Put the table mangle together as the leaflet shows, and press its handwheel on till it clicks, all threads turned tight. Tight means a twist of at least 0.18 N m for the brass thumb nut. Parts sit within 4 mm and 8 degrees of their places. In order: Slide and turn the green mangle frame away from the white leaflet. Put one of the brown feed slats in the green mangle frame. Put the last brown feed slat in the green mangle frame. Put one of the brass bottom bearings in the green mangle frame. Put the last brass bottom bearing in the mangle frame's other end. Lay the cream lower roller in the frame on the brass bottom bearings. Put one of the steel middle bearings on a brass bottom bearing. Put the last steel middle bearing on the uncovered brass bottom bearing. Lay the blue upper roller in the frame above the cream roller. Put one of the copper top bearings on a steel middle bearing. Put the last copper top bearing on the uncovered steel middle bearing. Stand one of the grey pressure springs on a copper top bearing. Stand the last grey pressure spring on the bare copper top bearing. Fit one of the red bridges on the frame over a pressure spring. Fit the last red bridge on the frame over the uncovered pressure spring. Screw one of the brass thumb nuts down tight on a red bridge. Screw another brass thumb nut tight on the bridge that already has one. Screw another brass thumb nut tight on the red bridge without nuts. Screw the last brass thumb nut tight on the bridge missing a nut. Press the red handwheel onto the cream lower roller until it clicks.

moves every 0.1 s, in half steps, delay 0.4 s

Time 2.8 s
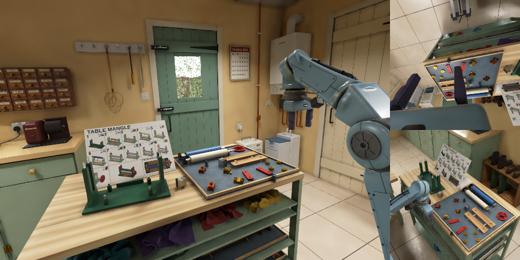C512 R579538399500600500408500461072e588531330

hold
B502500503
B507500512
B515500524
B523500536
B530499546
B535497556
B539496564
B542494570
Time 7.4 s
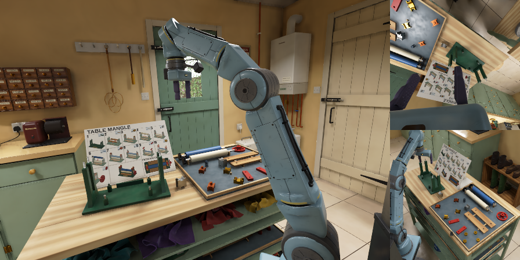C512 R483506408500600500458500409072e534500364

R500460500e500460500
R500460500e500460500
R500460500e500458500
R500458500e498460501
R501458502e500460500
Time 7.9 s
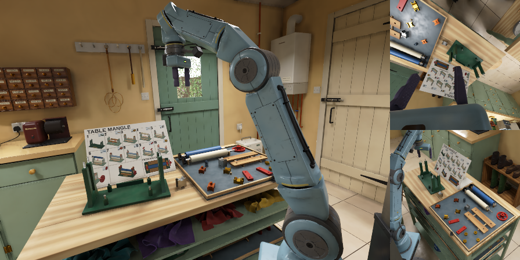C512 R483495408500600500458500409072e535489364

R500460500e500460500
R500462500e500460500
R500460500e500460500
R500460500e500460500
R500460500e502458499
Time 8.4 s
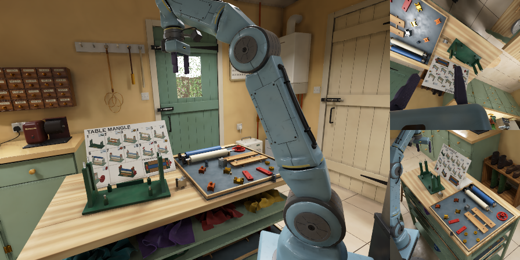C512 R483484408500600500458500409072e534477364

R500466500e505456497
R500474500e509458494
R500484500e505474497
R500492500e502490499
hold
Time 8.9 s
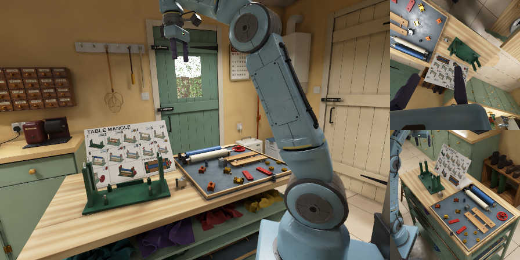C512 R483472408500600500458500409072e535466364

hold
R490506503500502500472
R477518508501504502500
R462540514499512504500
R453556516496524509500
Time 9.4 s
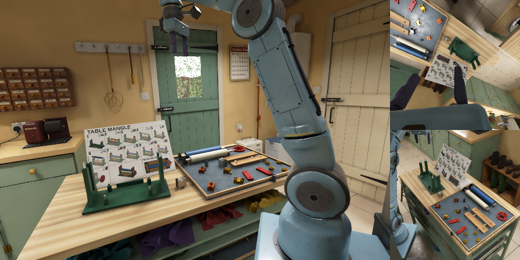C512 R483470408500600500458500409072e536462364

R443570519493536512500
R437578520491546515500
R432588524488556518500
R428590525487562520500e476508502
R429588522483564521500
